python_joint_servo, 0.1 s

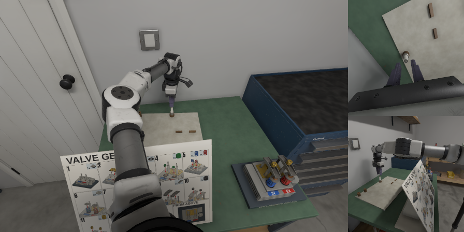R joints -18 96 105 54 -104 -82 71, 907 -90 105, 0 0 -100, -97 25 0, 27. Torso joints 682. Base. Camera 251 -11 657, 71 -10 -70, -13 -99 0
arm.servo_j([-0.319, 1.682, 1.838, 0.946, -1.816, -1.423, 1.233])
arm.gripper.move(0.027)
torso.move(0.682)
base.move(0.000, 0.000, 0.000)

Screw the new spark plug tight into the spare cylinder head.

arm.servo_j([-0.323, 1.679, 1.839, 0.952, -1.811, -1.415, 1.230])
